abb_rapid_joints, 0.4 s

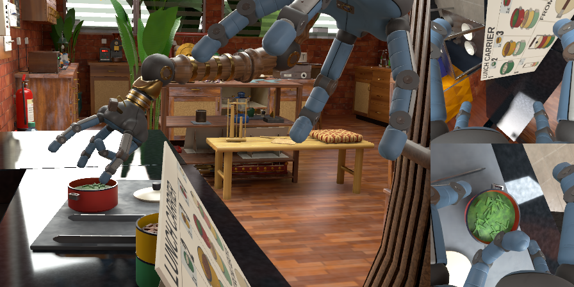R joints 30 24 -70 80 16 -54 100, 751 13 99, 51 28 -82, 48 -87 0, 146, tips 0 -77 179, 109 0 179, 0 88 179, 26 0 113. L joints 106 108 -136 126 14 -30 136, 413 703 355, 54 29 -79, -27 -83 -49, 195, tips 0 110 179, 110 0 179, 0 -110 179, -110 0 179. Torso joints 603. Camera 509 1239 404, -3 -98 -19, -100 3 2
T_ROB_R: MoveAbsJ [30.1,23.9,-69.5,80.0,16.5,-53.7,100.1], vmax, fine, tool0;
T_ROB_R: g_MoveTo 145.7;
T_ROB_R: Set_thumb [0.0,-77.3,178.5];
T_ROB_R: Set_index [109.4,0.0,179.0];
T_ROB_R: Set_middle [-0.2,88.0,178.9];
T_ROB_R: Set_ring [25.6,0.0,112.9];
T_ROB_L: MoveAbsJ [106.3,107.9,-135.9,126.4,13.9,-30.2,136.4], vmax, fine, tool0;
T_ROB_L: g_MoveTo 195.4;
T_ROB_L: Set_thumb [0.0,109.7,178.8];
T_ROB_L: Set_index [109.8,0.0,178.8];
T_ROB_L: Set_middle [0.0,-109.7,178.8];
T_ROB_L: Set_ring [-109.8,0.0,178.8];
Set_torso [602.8];

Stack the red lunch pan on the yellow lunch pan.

T_ROB_R: MoveAbsJ [28.3,23.6,-68.7,75.2,16.3,-49.5,99.9], vmax, fine, tool0;
T_ROB_R: g_MoveTo 145.3;
T_ROB_R: Set_thumb [0.0,-77.7,178.4];
T_ROB_R: Set_middle [-0.1,87.6,179.0];
T_ROB_R: Set_ring [25.6,0.0,112.8];
